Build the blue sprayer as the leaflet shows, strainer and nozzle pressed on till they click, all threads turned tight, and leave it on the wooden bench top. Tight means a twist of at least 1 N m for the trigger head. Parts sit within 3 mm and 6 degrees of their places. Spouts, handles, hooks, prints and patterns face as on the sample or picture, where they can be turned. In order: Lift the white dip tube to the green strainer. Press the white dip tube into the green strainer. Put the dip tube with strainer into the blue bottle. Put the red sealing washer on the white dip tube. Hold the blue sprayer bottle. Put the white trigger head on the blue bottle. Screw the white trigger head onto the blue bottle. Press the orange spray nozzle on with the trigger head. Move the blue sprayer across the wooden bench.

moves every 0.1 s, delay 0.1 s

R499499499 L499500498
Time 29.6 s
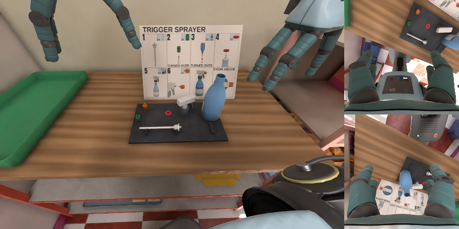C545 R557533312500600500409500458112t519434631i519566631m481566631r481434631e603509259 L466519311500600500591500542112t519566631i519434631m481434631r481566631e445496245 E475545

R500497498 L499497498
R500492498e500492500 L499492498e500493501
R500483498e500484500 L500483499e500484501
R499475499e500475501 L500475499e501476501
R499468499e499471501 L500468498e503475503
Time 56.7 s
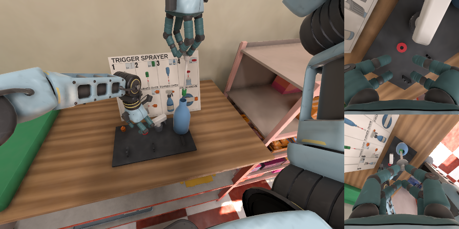C545 R506534344499600500571500429009t519490631i519514632m481506630r481494630e566509306 L465611337500600500580500440035t519525610i519475610m481475610r481525609e438529270 E475545

L499500498500500500500
hold
hold
hold
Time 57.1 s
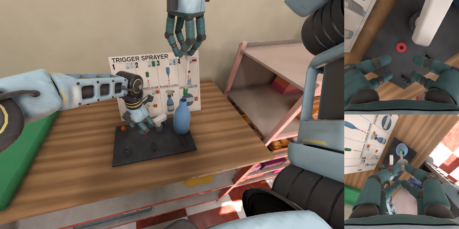C545 R507533344500600500570500429009t519490631i519514632m481506630r481494630e566509306 L465611337500600500580500440035t519525610i519475610m481475610r481525609e438529271 E475545

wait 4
R498500498 L499499498
L498499498
R498499497
hold
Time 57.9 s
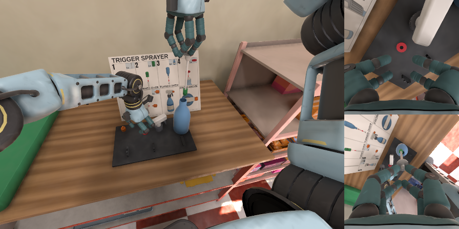C545 R506534344500600500570500429009t519490631i519514632m481506630r481494630e566509306 L465611337500600500580500440035t519525610i519475610m481475610r481525609e438529270 E475545

hold
hold
R499500497
R498501495
R497502493
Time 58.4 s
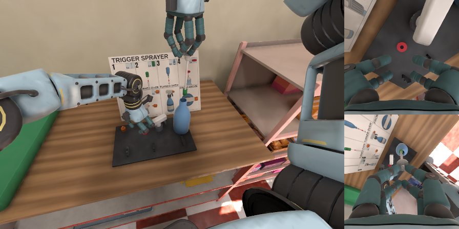C545 R506534343500600500571500429009t519490631i519514632m481506630r481494630e566508306 L465611337500600500580500440035t519525610i519475610m481475610r481525609e438529270 E475545

R496502492
R496501493
R497501494
hold
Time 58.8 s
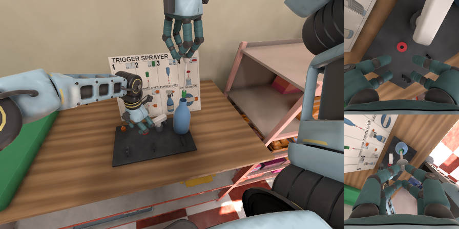C545 R505534342500600500571500429009t519490631i519514632m481506630r481494630e566508306 L465611337500600500580500440035t519525610i519475610m481475610r481525609e438529270 E475545

R499501497
R499502498
R499505498
R500508498
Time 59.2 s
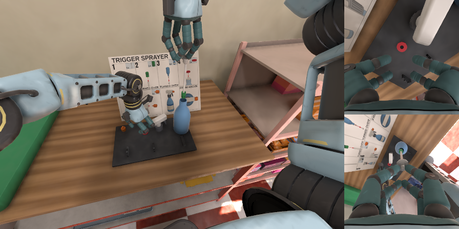C545 R505535341500600500571500429009t519490631i519514632m481506630r481494630e567509306 L465611337500600500580500440035t519525610i519475610m481475610r481525609e438529270 E475545

R500511498 L500500498
R500513499 L500503498
R500518499 L499507498
R499527499 L499513498e495513504
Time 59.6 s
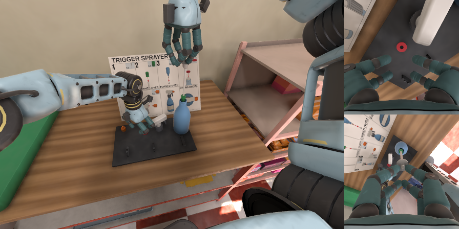C545 R505540341500600500570500429009t519490631i519514632m481506630r481494630e569510307 L465612337500600500580500440035t519525610i519475610m481475610r481525609e438529271 E475545

R499538500 L499518498e491518505
R500546500 L499522499e491522506
R500551501 L499523499e493522506
R500551501 L500521499e495520505
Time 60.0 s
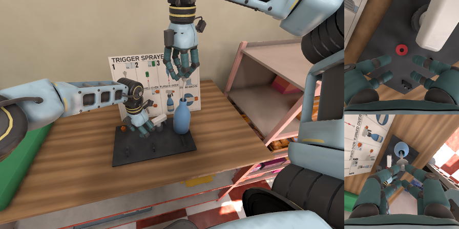C545 R505554342500600500570500429009t519490631i519514632m481506630r481494630e572515309 L465619337500600500580500440035t519525610i519475610m481475610r481525609e435535272 E475545

R500549500 L500518498e496517504
R500543500 L500513498e497514503
R500536499 L499509498e497511502
R500526499 L499505499
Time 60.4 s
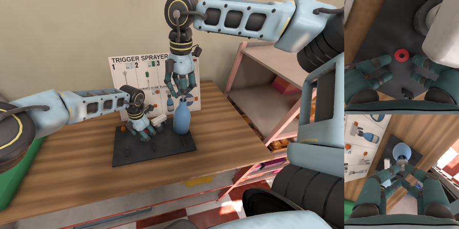C545 R505570342500600500570500429009t519490631i519514632m481506630r481494630e575520311 L465624337500600500580500440035t519525610i519475610m481475610r481525609e434539273 E475545

R500518499
hold
R500504499
hold
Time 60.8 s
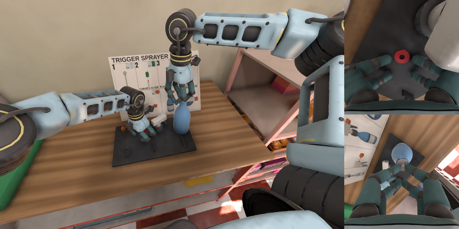C545 R505575343500600500570500429009t519490631i519514632m481506630r481494630e575522312 L465625337500600500580500440035t519525610i519475610m481475610r481525609e434540273 E475545

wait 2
Rm500487494r500513494 Lt500496499i500504499m500504499r500495499
Rt500508496i500484493m500493496r500507496
Rt500500499i500495497m500503500r500497500 Lt500496499i500504499m500504499
Rt500494500i500502499m500510501r500490501 Lt500495500i500505500m500505500r500495500
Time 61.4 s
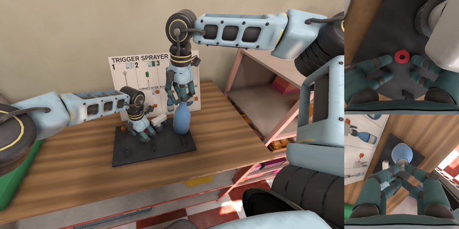C545 R505575343500600500570500429009t519490631i519514632m481506630r481494630e575522312 L465625337500600500580500440029t519522609i519478609m481478609r481522609e434540273 E475545

Rt500493500i500503499m500511501r500489501 Lt500495500i500505500m500505500r500495500
Rt500494500i500505500 Lt500495500i500505500m500505500
Rt500497500i500503500 Lt500495500i500505500m500505500r500495500
Ri500501500 Lt500499500i500501500m500505500r500495500
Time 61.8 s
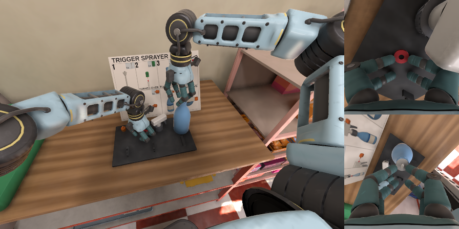C545 R505575343500600500570500429018t519483631i519517631m481516631r481484631e575522312 L465625337500600500580500440019t519517609i519482609m481483609r481517609e434540273 E475545

Rt500501500 Lt500501500i500499500m500505500r500495500
Lm500505500r500495500
Lm500505500r500495500
Lm500505500r500495500
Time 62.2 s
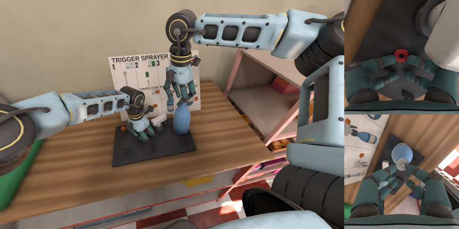C545 R505575343500600500570500429018t519483631i519517631m481517631r481483631e575522312 L465625337500600500580500440019t519517609i519482609m481488609r481511609e434540273 E475545

Lm500505500r500495500
Lm500505500r500495500
Lt500499500i500501500m500501500r500499500
Lt500497499i500505498m500502498r500498498
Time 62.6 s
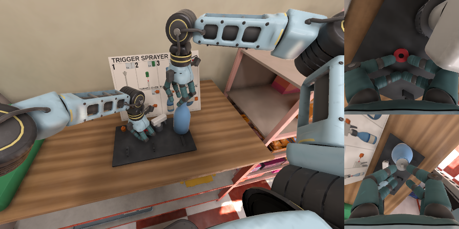C545 R505575343500600500570500429018t519483631i519517631m481517631r481483631e575522312 L465625337500600500580500440019t519517609i519482609m481493609r481507609e434540273 E475545

Lm500503497r500497497
Lt500497498i500505498
Lt500497499m500504498r500496498
Li500504498m500504498
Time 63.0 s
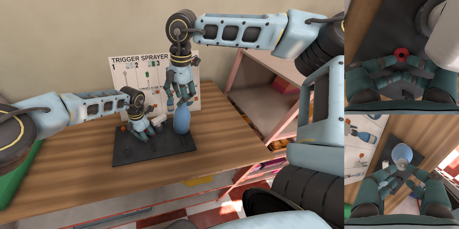C545 R505575343500600500570500429018t519483631i519517631m481517631r481483631e575522312 L465625337500600500580500440016t519516609i519484608m481493608r481506608e434540273 E475545

hold
Lt500497498i500505497m500504497r500496497
Lt500496498
hold
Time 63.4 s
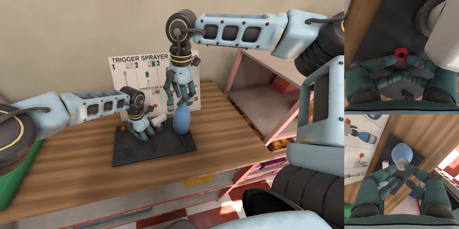C545 R505575343500600500570500429018t519483631i519517631m481517631r481483631e575522312 L465625337500600500580500440016t519515609i519484609m481494609r481506608e434540273 E475545

Li500506497
hold
R499496498 L500499498m500505497
R499491498 L500496498
R499484499 L500491498r500495497e496503501
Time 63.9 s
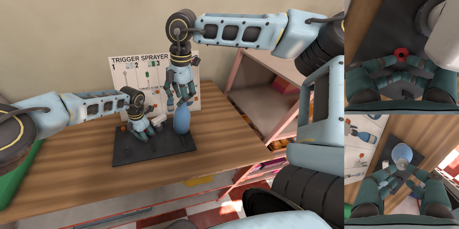C545 R505574343500600500570500429018t519483631i519517631m481517631r481483631e575521312 L465625337500600500580500440015t519515609i519484609m481494608r481506608e434540273 E475545

R500478499 L500484498e492501499
R500477498 L499473498i500507496m500505496e490497498
R500481498 L499459499e492488496
R500487498 L499448499t500496497r500495496
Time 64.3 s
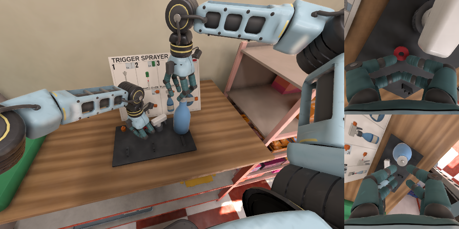C545 R505567343500600500571500429018t519483631i519517631m481517631r481483631e575519311 L465617337500600500580500440015t519515609i519485609m481494608r481506608e430538272 E475545

L500441499
L500439498
L500438498
L500438498
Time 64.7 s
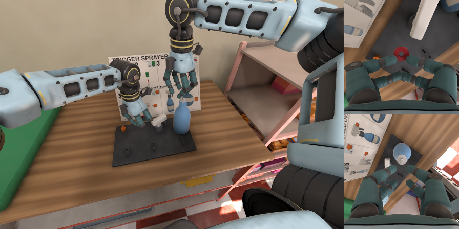C545 R505566343500600500570500429018t519483631i519517631m481517631r481483631e575519311 L465597337500600500580500440015t519515608i519484609m481494608r481506608e429530269 E475545

L499439498
L500443498
L500450498
L500460498
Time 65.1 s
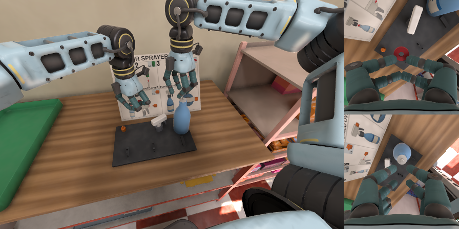C545 R505566343500600500570500429018t519483631i519517631m481517631r481483631e575519311 L465579337500600500580500440015t519515608i519484609m481494608r481506608e431525268 E475545

L500471498
L500482498
Lt500497499i500505497m500504498r500497498
L499496498t500498500i500503498m500502499r500498499
